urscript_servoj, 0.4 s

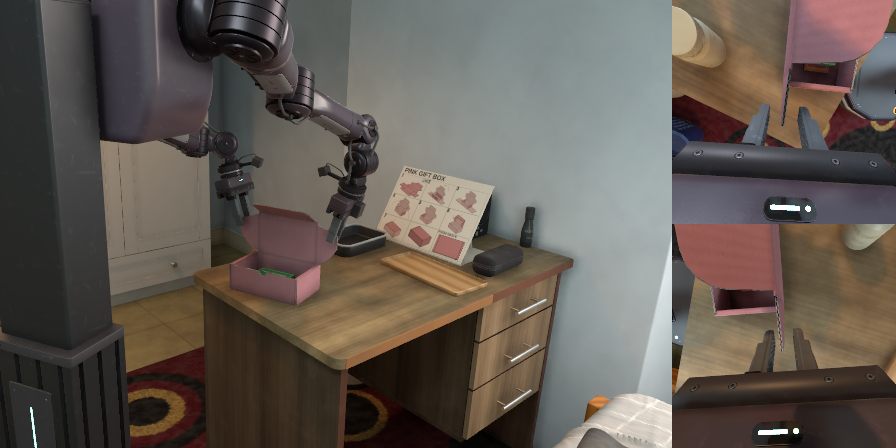R joints 66 -15 82 31 73 -30 172, 607 -178 154, 2 30 -95, 100 -8 0, 22. L joints 49 -2 2 25 -47 -69 -50, 629 92 153, -3 -30 -95, -100 7 0, 34. Torso joints 879. Base. Camera -709 -655 610, 90 32 -29, 35 -94 4
servoj([1.1516, -0.2578, 1.4377, 0.5358, 1.2702, -0.5239, 2.9954]) # right
rq_move(205) # right
servoj([0.8616, -0.0320, 0.0308, 0.4291, -0.8135, -1.2010, -0.8643]) # left
rq_move(176) # left
set_torso([0.879])
set_base([0.000, 0.000, 0.0000])

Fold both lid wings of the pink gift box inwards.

servoj([1.1515, -0.2592, 1.4369, 0.5390, 1.2711, -0.5253, 2.9940]) # right
rq_move(255) # right
servoj([0.8603, -0.0320, 0.0308, 0.4319, -0.8154, -1.2018, -0.8623]) # left
rq_move(255) # left
